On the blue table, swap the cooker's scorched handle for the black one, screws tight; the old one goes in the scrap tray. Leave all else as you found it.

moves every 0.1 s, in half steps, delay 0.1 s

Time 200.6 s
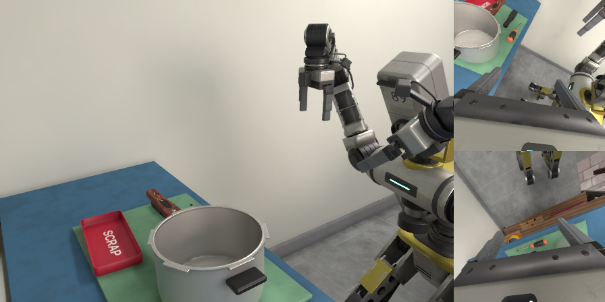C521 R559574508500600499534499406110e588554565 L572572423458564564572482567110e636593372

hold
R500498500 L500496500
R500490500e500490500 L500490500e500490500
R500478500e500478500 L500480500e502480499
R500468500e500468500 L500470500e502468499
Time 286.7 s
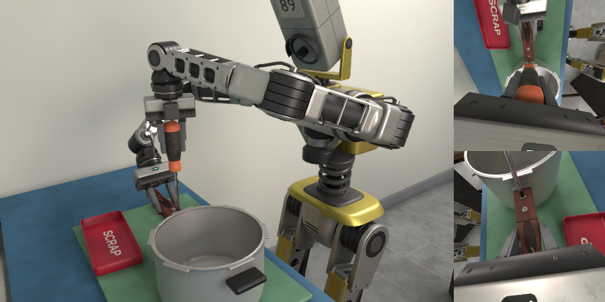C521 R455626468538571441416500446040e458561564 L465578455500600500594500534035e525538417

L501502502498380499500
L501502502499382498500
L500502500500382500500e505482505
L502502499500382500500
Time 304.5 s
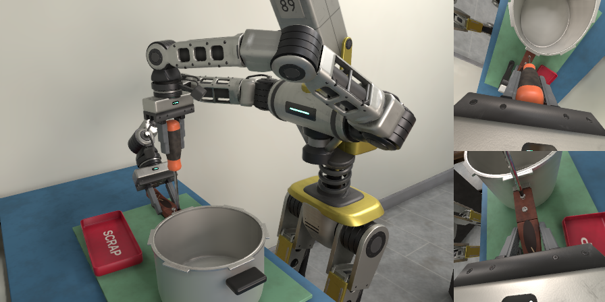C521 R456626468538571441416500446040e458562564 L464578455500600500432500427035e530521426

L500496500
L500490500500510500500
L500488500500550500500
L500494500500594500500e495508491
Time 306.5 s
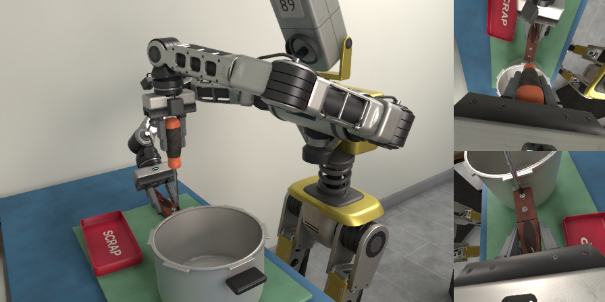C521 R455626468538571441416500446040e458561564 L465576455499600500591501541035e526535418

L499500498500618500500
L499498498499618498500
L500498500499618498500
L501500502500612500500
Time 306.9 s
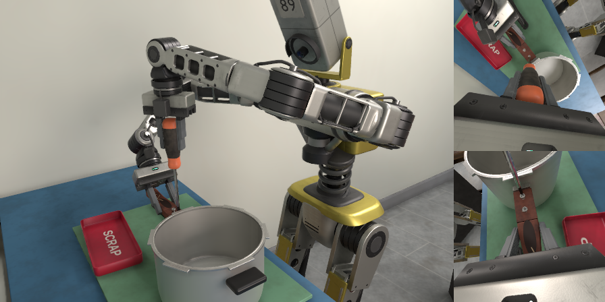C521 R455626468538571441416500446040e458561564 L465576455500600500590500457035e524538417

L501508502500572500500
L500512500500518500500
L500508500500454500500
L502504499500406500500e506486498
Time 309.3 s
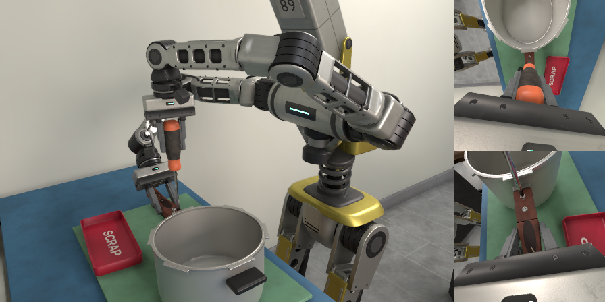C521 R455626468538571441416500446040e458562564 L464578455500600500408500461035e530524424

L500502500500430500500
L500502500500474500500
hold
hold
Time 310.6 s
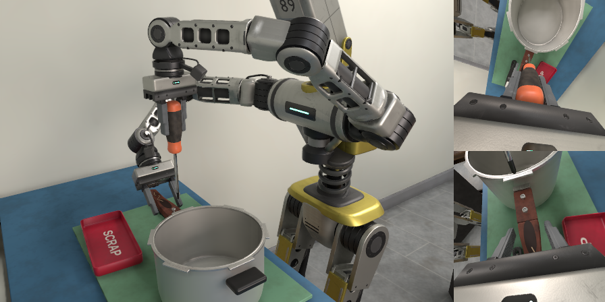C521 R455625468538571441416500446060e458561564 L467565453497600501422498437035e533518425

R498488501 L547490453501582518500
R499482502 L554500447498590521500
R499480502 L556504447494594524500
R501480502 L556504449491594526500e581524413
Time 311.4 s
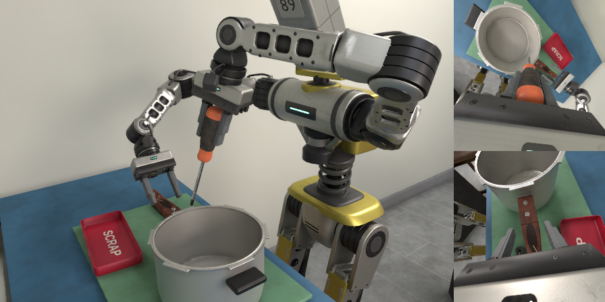C521 R455618469538571441416500446060e459558566 L489564431469594512426468559035e564524389

R506490490513500509466 L551502452477580529500
R509496487520500513500 L544502458478570525500
R512498482525500516500 L534502467481554522500
R513498480528500519500 L518500482489530513500
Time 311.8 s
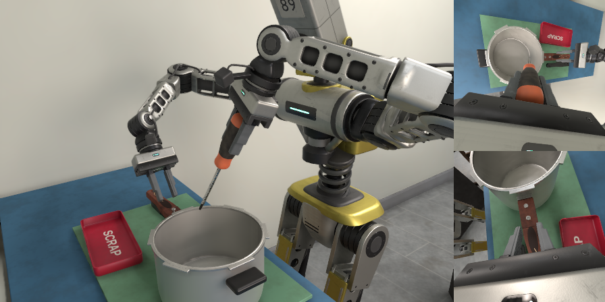C521 R456616467533580450416500446026e458553562 L499565421458589517476471593035e581536379

R513500480528500519500e504440434
R512500482528500519500e508444431 L498500501500502500500e503494503
R510498485528500517500
R509498487523500514500 L500498500500500500500
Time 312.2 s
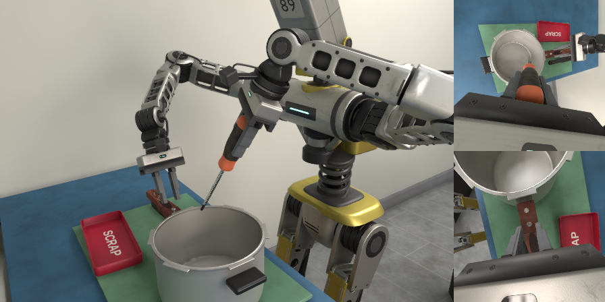C521 R459616463521592468416500446026e459542549 L500565420456588519486473595035e586539378

R505500488516502512500
R504500493510500507500
hold
hold
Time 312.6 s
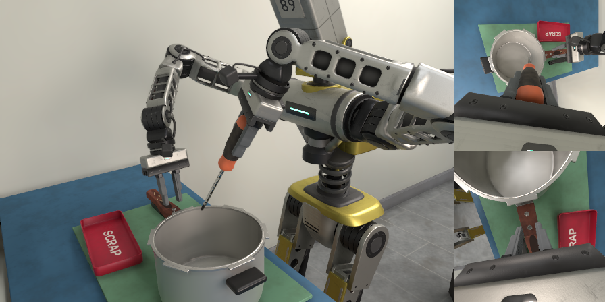C521 R460616461514597479416500446026e461536539 L500565420456588518486473595035e586539378

hold
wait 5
R500502500
hold
hold
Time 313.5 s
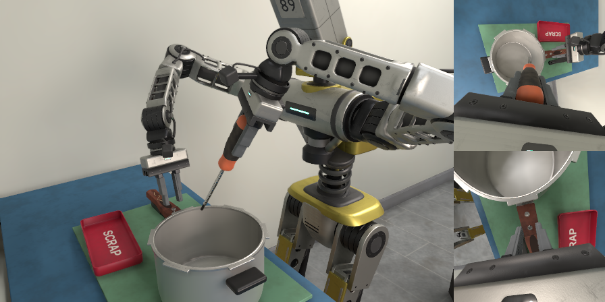C521 R460616461514597478416500446026e461536539 L500565420456588518485473595035e586539378

hold
R502506499
R502512499
R502518499
R500520500
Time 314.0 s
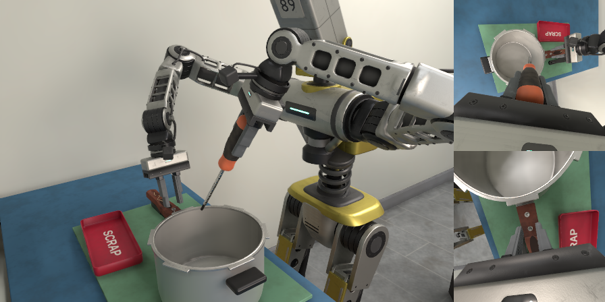C521 R461618461514597478416500446026e460537539 L500565420456588518485473595035e586539378

R500516500
R500512500
hold
hold
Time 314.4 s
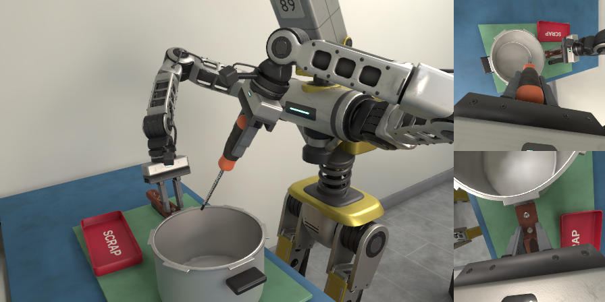C521 R461621461514597478416500446026e460538538 L500565420456588518485473595035e586539378

R500500500500500500482
hold
hold
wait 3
R500496500
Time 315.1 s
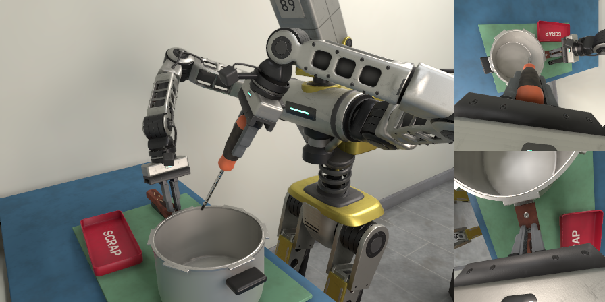C521 R461621461514597478416500446010e460538538 L500565420456588518485473595035e586539378

R500492500
R500486500
R500482500
R504476505
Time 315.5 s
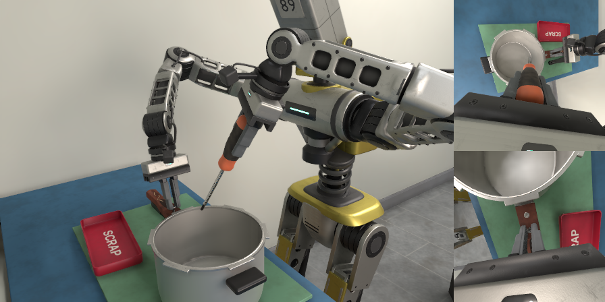C521 R461619461514597478416500446010e460538538 L500565420456588518485473595035e586539378

R508474514
R520480534
R529494552
R538516568e498510567
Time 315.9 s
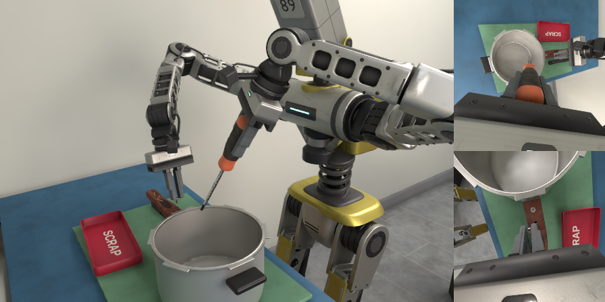C521 R464614466514597478416500446010e461535543 L500565420456588518485473595035e586539378

R544538577e493536577
R544564577e490558574 L500500500
R541580572e491570563
R536586561e493572548
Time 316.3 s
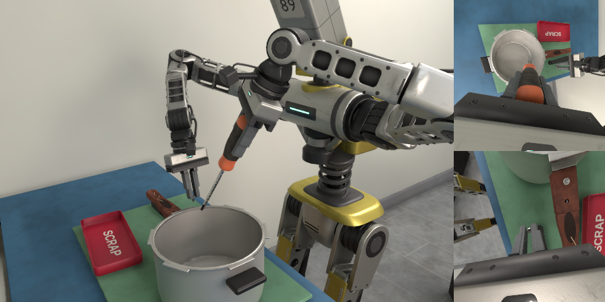C521 R473624481514597478416500446010e460541558 L500565420456588518485473595035e586539378

R528584548e496572537
R519576532e496564524
R512564520e497556513
R505548509
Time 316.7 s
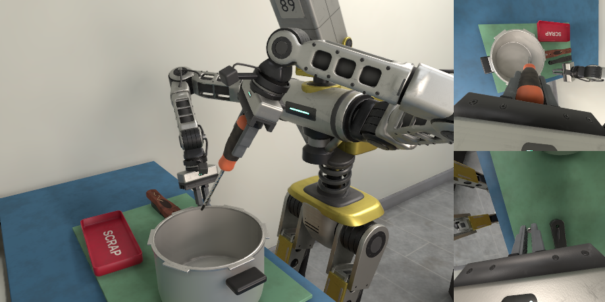C521 R478642490514597478416500446010e459557566 L500565420456588518485473595035e586539378

R501536504
R500524500
R500514500
hold
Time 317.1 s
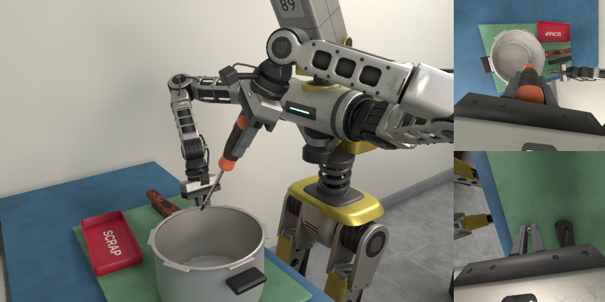C521 R479648491514597478416500446010e458562566 L500565420456588518485473595035e586538378

hold
hold
R500506500500500500516
hold
hold
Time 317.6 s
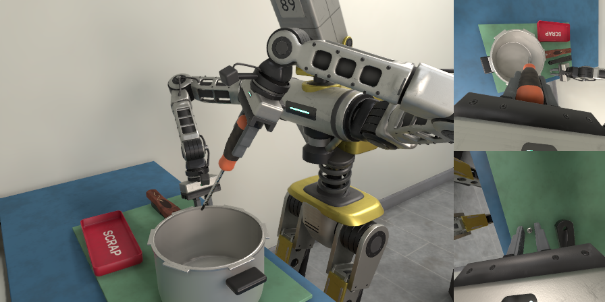C521 R479649491514597478416500446026e458563566 L500565420456588518485473595035e586538378

hold
R500496500
R498490501
R499478498
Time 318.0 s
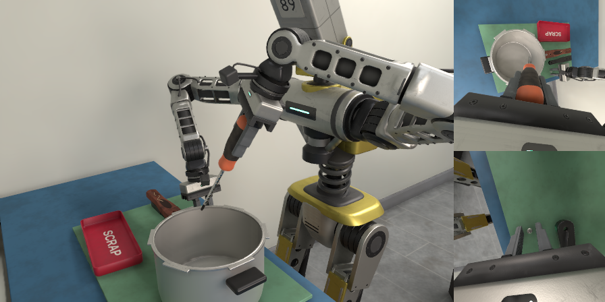C521 R479649491514597478416500446026e458563566 L500565420456588518485473595035e586538378

R500460494
R495440483
R491422467
R488412449
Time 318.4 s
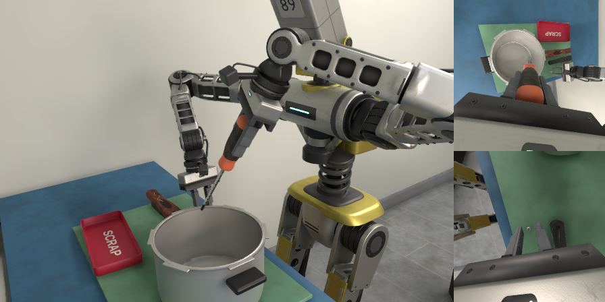C521 R478639489514597478416500446026e459559567 L500565420456588518485473595035e586538378

R485410432e493454446
R480418421e493456431
R474428414
R469448413
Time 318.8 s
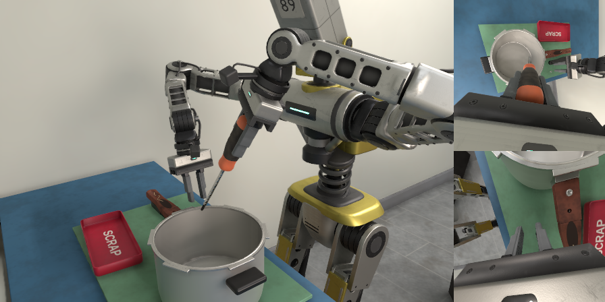C521 R474620474514597478416500446026e457550557 L500565420456588518485473595035e586539378

R464470417
R465490429
R473504447
R483510468
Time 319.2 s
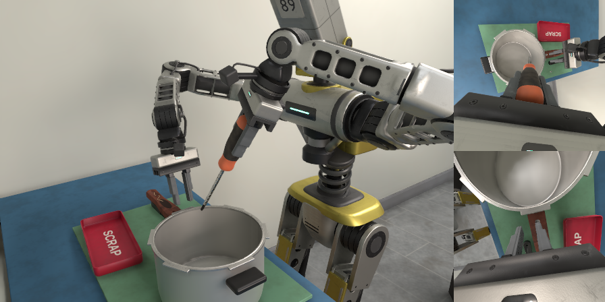C521 R467615457514597479416500446026e457548541 L500565420456588518485473595035e586539378

R489506484
hold
R499502498
R500502500
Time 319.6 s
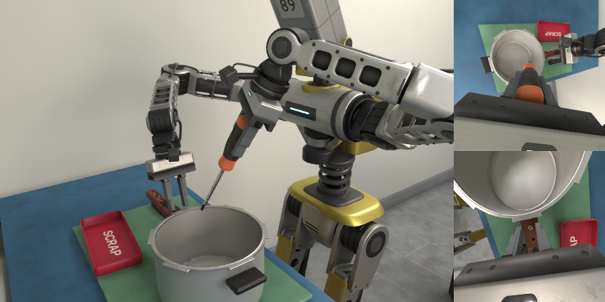C521 R465616454514597478416500446026e457550537 L500565420456588518485473595035e586539378

hold
hold
hold
R500504500
R500510500
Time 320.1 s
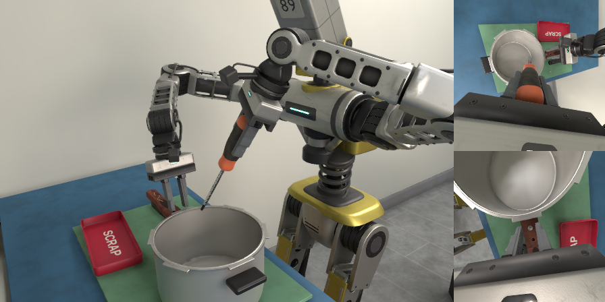C521 R465616454514597478416500446026e457550537 L500565420456588518485473595035e586539378

R500518500
R500520500
R500518500
R500512500
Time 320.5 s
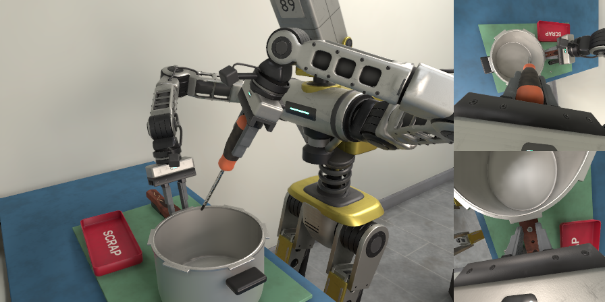C521 R465620454514597478416500446026e456551536 L500565420456588518485473595035e586539378

R500506500
hold
R500500500500500500482
hold
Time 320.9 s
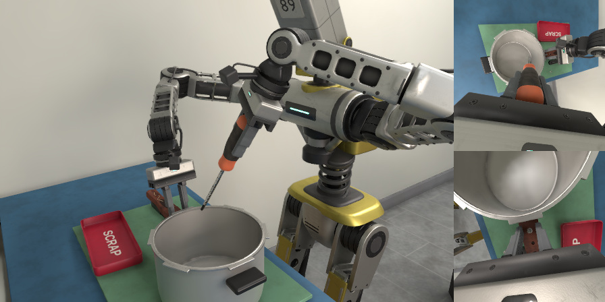C521 R465621454514597478416500446026e456552536 L500565420456588518485473595035e586539378

R500500500
hold
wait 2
R500496500
R500492500
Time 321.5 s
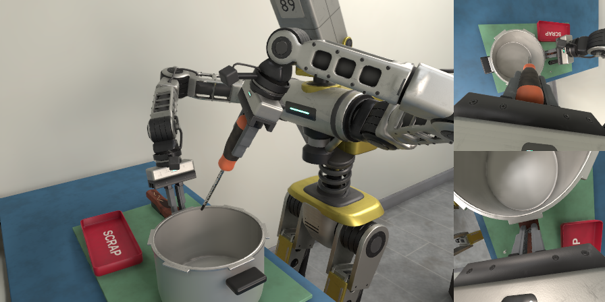C521 R465621454514597478416500446010e456552536 L500565420456588518485473595035e586539378

R500486500
R501482502
R504478507
R508476514e502482516
